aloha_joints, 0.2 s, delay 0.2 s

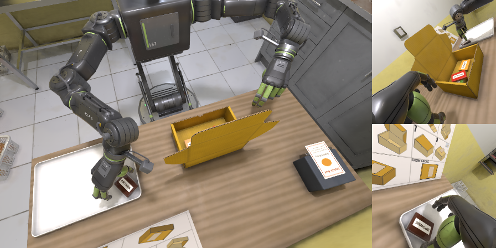R joints 90 31 -77 65 46 -101 85, 641 -314 877, 0 -1 -100, 49 -87 1, 82, tips 15 -2 124, 24 95 125, 6 96 125, -10 41 66, -21 39 59. L joints 105 64 -90 97 111 -47 -15, 546 226 959, 22 -24 -95, -67 67 -32, 57, tips 15 -11 124, 24 -83 125, 7 -83 125, -10 -40 66, -21 -39 59. Torso joints 250. Base. Camera 791 -144 1447, -43 17 -89, 35 94 1
[1.825, 1.112, -1.574, 1.687, 1.944, -0.829, -0.269, 0.59, 0.015, -0.011, 0.124, 0.024, -0.083, 0.125, 0.007, -0.083, 0.125, -0.010, -0.040, 0.066, -0.021, -0.039, 0.059, 1.576, 0.548, -1.346, 1.127, 0.809, -1.763, 1.486, 0.86, 0.015, -0.002, 0.124, 0.024, 0.095, 0.125, 0.006, 0.096, 0.125, -0.010, 0.041, 0.066, -0.021, 0.039, 0.059, 0.250, 0.000, 0.000, 0.000]

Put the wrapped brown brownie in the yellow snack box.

[1.825, 1.112, -1.574, 1.688, 1.944, -0.829, -0.269, 0.59, 0.015, -0.011, 0.124, 0.024, -0.082, 0.125, 0.007, -0.082, 0.125, -0.010, -0.040, 0.066, -0.021, -0.039, 0.059, 1.568, 0.561, -1.344, 1.152, 0.809, -1.769, 1.498, 0.73, 0.015, 0.005, 0.124, 0.023, 0.089, 0.125, 0.006, 0.090, 0.125, -0.010, 0.041, 0.066, -0.021, 0.039, 0.060, 0.250, 0.000, 0.000, 0.000]
